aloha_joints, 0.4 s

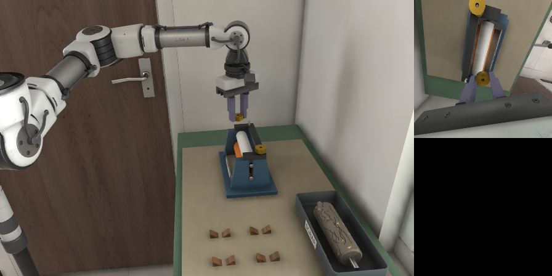R joints -64 104 90 87 -103 -90 -126, 772 195 185, 1 0 -100, -97 -24 -1, 28. Torso joints 633. Base. Camera 463 -614 583, 22 85 -48, 96 -28 -5
[-1.121, 1.809, 1.579, 1.510, -1.805, -1.572, -2.199, 0.26, 0.633, 0.000, 0.000, 0.000]

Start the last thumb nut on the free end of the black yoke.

[-1.011, 1.803, 1.646, 1.257, -1.808, -1.564, -2.574, 0.17, 0.634, 0.000, 0.000, 0.000]
